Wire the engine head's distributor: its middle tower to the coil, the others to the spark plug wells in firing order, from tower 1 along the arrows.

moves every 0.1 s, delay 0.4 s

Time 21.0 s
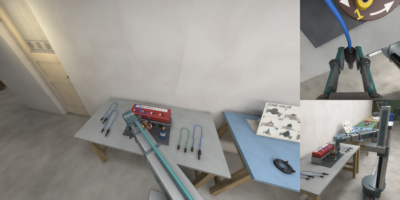C539 R470688373509599512580500439022e478632348

R555469515524494484500
R553473526524494484500
R549479538523494485500
R545484546523494487500
R543489550522493488500
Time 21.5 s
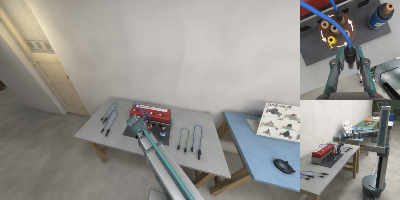C539 R495672373528585545585500447022e491624329

R542493552521493489500
R541496553519492491500
R539498553518492492500
R535501551515493494500
R529504546511495496500
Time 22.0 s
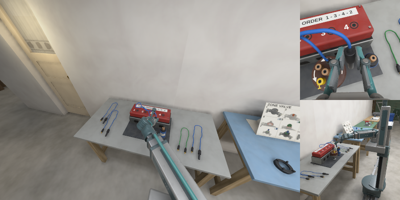C539 R515663391537558573589500455022e505629327

R521505536507497498500
R513505525
R507503514
hold
hold
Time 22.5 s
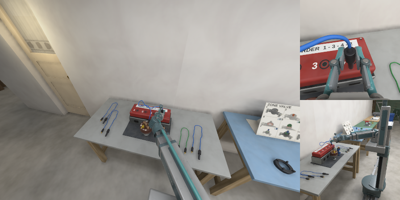C539 R531663413533536587593500464022e518639338

hold
hold
hold
hold
hold
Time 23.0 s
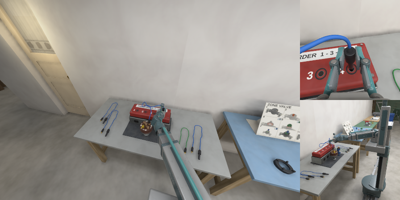C539 R533664418533534588594500465022e521641344

hold
R500504499501500499500
R500509499502500499500
R500511499
R501511500
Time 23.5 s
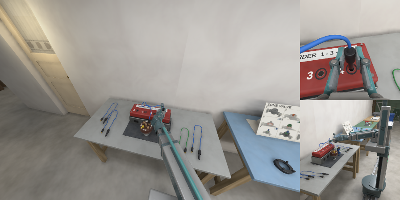C539 R533664418533534588594500465022e521641344

R501512500
R501515500
R500518500
R500521500
R500523500
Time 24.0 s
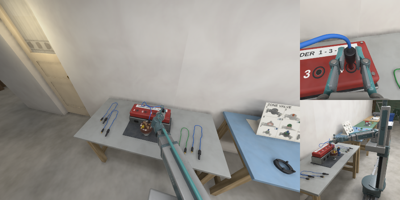C539 R533668418533532589594500465022e521645344

R500526500
R500526500
R500525500
R500516500
R500510500
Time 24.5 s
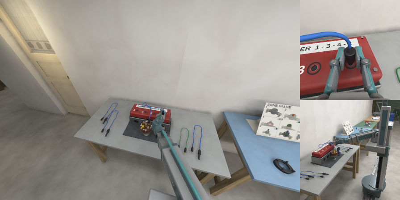C539 R533674418533530589594500465022e521651344

R500507500
R500504500
R500501500
R500499500
R500498500
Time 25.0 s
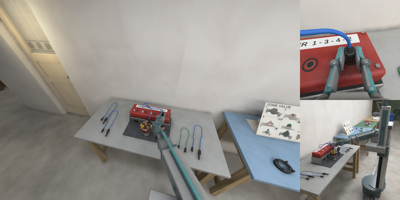C539 R533679418533530589594500465022e521656345

hold
hold
R499498499500500500513
hold
hold
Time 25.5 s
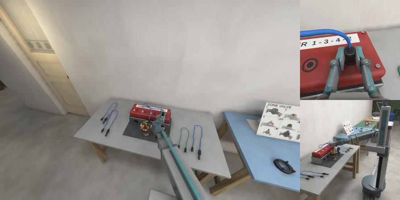C539 R533678418533532589594500465022e521654344

hold
hold
hold
R500500499
R496497491
R491494480498501501500
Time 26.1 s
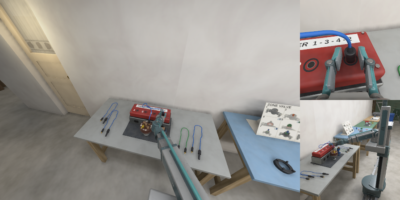C539 R533678418533532589594500465035e521654344

R482490464495503502500
R473489452491505504509
R465492447486506506500
R459496447482506508500
R451499452479506510500
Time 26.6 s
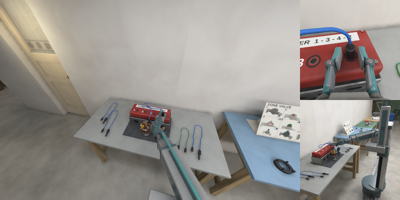C539 R531677413534533588593500464035e520653341

R445501458477505512500
R438502470476502512500
R434503481476499512500
R431504492477496511500
R429504501478494510500
